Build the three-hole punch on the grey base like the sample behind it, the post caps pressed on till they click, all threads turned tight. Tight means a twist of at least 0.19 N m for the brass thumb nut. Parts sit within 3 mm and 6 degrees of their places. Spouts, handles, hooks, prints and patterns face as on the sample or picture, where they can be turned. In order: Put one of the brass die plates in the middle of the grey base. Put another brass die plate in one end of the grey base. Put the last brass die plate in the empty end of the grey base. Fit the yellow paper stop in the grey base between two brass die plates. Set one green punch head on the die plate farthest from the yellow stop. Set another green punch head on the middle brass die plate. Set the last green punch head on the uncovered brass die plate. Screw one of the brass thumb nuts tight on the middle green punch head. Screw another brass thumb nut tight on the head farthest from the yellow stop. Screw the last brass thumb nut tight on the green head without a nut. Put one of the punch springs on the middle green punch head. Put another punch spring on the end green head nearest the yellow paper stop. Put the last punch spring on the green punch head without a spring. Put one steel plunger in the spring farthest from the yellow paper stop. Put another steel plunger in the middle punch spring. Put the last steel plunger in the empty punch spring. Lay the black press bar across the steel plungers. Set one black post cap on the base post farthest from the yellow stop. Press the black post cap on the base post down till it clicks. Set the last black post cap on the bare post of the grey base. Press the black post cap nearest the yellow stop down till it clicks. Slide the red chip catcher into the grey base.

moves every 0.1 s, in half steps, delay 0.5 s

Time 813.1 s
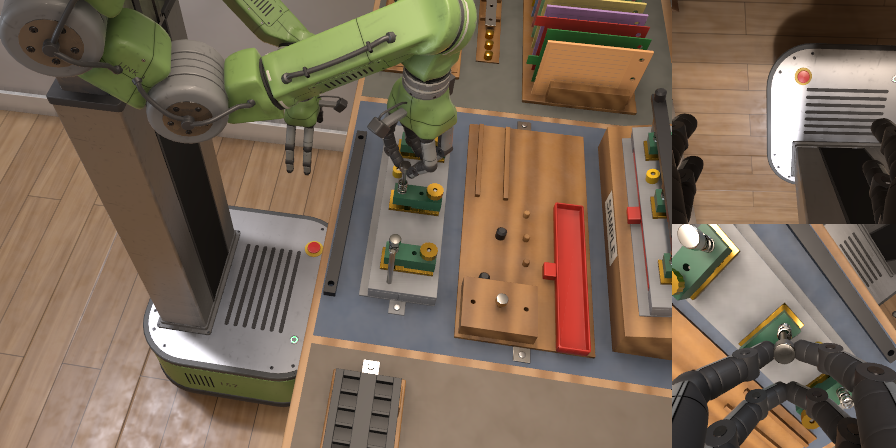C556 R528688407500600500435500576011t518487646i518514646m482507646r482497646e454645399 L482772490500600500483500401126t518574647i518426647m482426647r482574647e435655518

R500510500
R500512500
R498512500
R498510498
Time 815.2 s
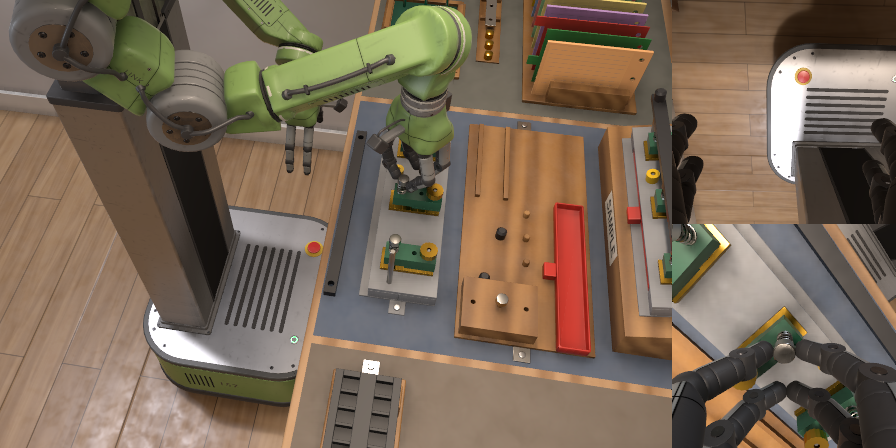C556 R528696408500600500435500576016t518485646i518517646m482509646r482494646e453649399 L482772490500600500483500401126t518574647i518426647m482426647r482574647e435655518

R500480500i500498500
R503470492500502500500
R512466479500508500500
R525470460500516500500
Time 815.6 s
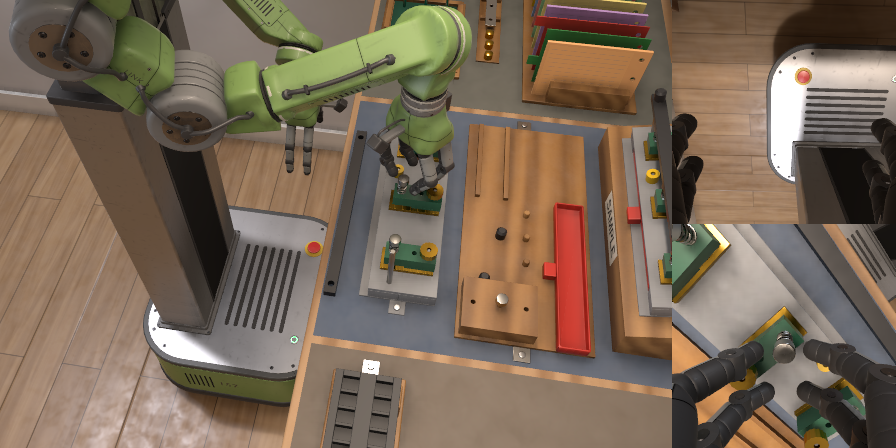C556 R528696408500600500435500576029t518478646i518523646m482519646r482481646e453649399 L482772490500600500483500401126t518574647i518426647m482426647r482574647e435655518

R541482438500526500500
R552496423498532500500
R557506415498534502500
R558512411498536500500
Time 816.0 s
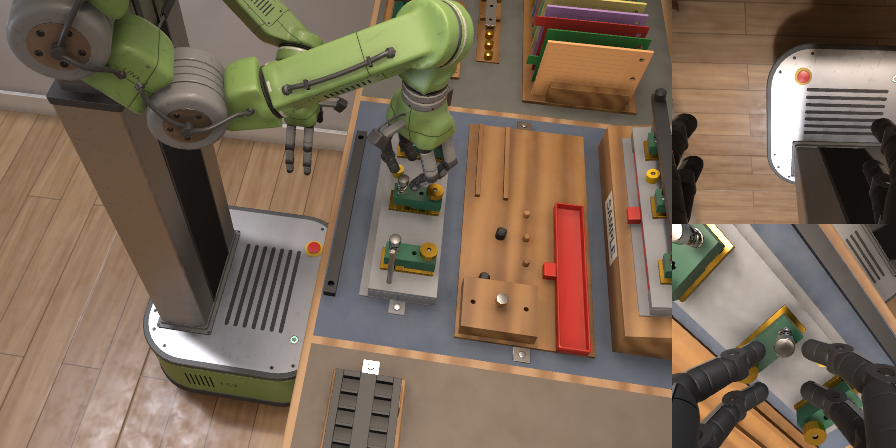C556 R528691407500600500436500577026t518479646i518521646m482521646r482479646e455646399 L482772490500600500483500401126t518574647i518426647m482426647r482574647e435655518

R558516411500536498500
R557520413500536498500
R556520411498536500500
R553522417498534500500
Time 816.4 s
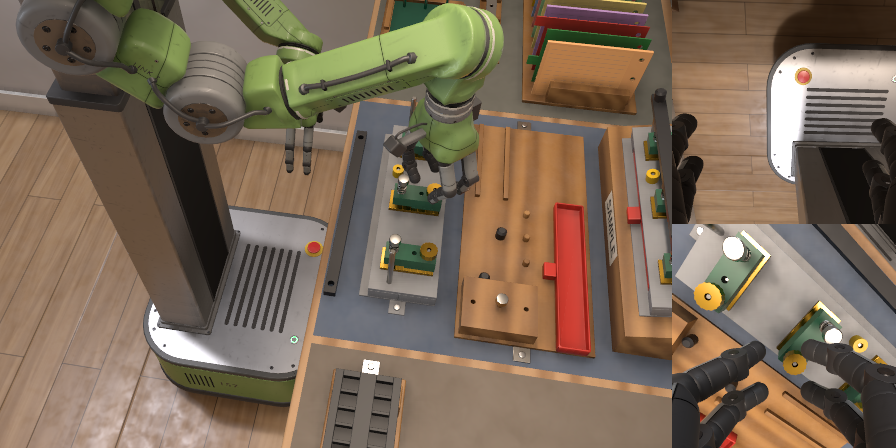C556 R537688394500600500452500588026t518479646i518521646m482521646r482479646e465645398 L482772490500600500483500401126t518574647i518426647m482426647r482574647e435655518

R550520423498532498500
R539518440498526498500
R528512455498518498500
R516510475498510498500
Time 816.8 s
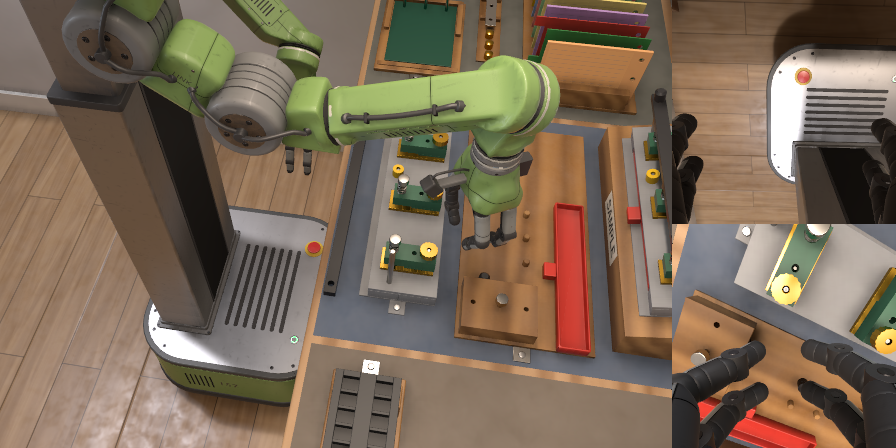C556 R550692375499600501476499597026t518479646i518521646m482521646r482479646e479646392 L482772490500600500483500401126t518574647i518426647m482426647r482574647e435655518

R505508492
R500506500500502498500
hold
hold
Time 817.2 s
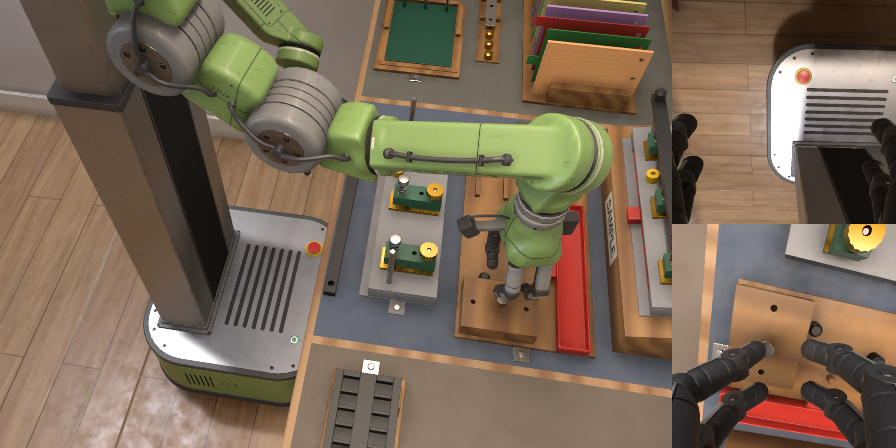C556 R559696361499600500496500600026t518479646i518521646m482521646r482479646e489645386 L482772490500600500483500401126t518574647i518426647m482426647r482574647e435655518

hold
hold
hold
hold
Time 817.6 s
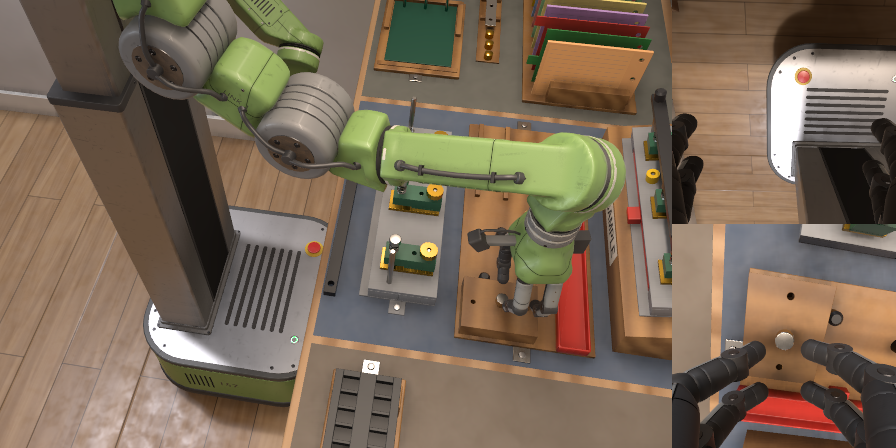C556 R561698358499600500500500600026t518479646i518521646m482521646r482479646e490646386 L482772490500600500483500401126t518574647i518426647m482426647r482574647e435655518

R496498502
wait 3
R500510500
R502520500
R500522500
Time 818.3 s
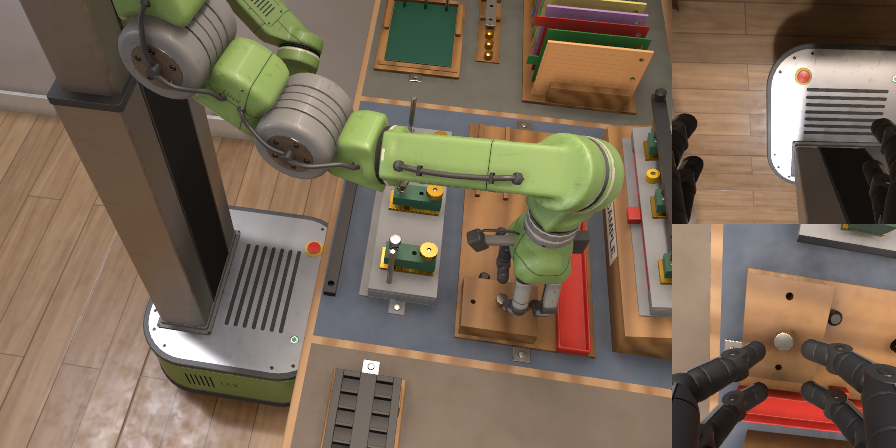C556 R561698359500600500500500600026t518479646i518521646m482521646r482479646e490646386 L482772490500600500483500401126t518574647i518426647m482426647r482574647e435655518

R498518500
R498516500
R498514500
R498508500
hold
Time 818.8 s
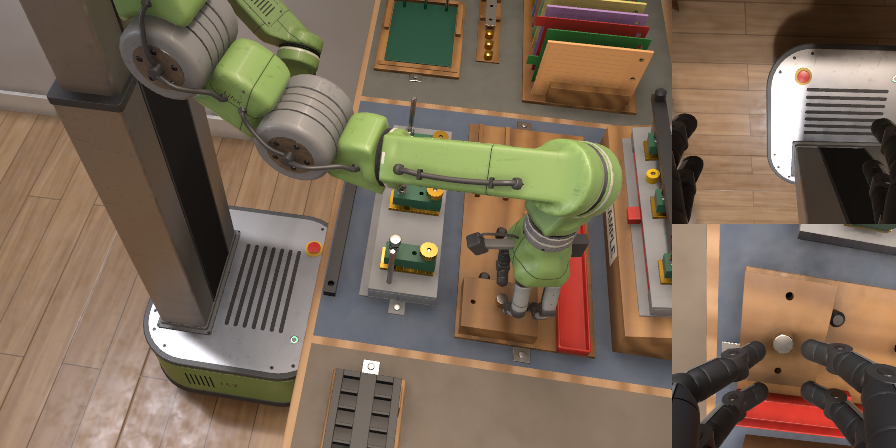C556 R561701359500600500500500600026t518479646i518521646m482521646r482479646e490647386 L482772490500600500483500401126t518574647i518426647m482426647r482574647e435655518

hold
Rt500502500i500498500m500498500r500502500
Rt500504500i500496500m500496500r500504500
Rt500504500i500496500
